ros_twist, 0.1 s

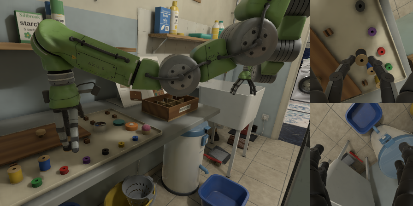R 292 -583 62, 0 0 -100, 68 73 0, 126, tips 18 -74 147, 18 74 147, -18 74 147, -18 -74 147. L 430 507 82, -4 -7 -100, -86 50 0, 126, tips 18 103 129, 18 -105 127, -18 -19 155, -18 21 155. Base. Camera -33 688 331, 63 -71 -31, -74 -67 5

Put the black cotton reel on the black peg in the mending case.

right_twist: {linear: {x: 0.000, y: 0.003, z: 0.002}, angular: {x: 0.00, y: 0.00, z: 0.00}}
right_gripper: {position: 0.126}
right_thumb: {thumb_x: 0.000, thumb_y: 0.000, thumb_z: 0.000}
right_index: {index_x: 0.000, index_y: 0.000, index_z: 0.000}
right_middle: {middle_x: 0.000, middle_y: 0.000, middle_z: 0.000}
right_ring: {ring_x: 0.000, ring_y: 0.000, ring_z: 0.000}
left_twist: {linear: {x: 0.022, y: -0.181, z: 0.108}, angular: {x: 0.00, y: 0.00, z: 0.00}}
left_gripper: {position: 0.126}
left_thumb: {thumb_x: 0.000, thumb_y: 0.000, thumb_z: 0.000}
left_index: {index_x: 0.000, index_y: 0.000, index_z: 0.000}
left_middle: {middle_x: 0.000, middle_y: 0.000, middle_z: 0.000}
left_ring: {ring_x: 0.000, ring_y: 0.000, ring_z: 0.000}
cmd_vel: {linear: {x: 0.000, y: 0.000}, angular: {z: 0.00}}
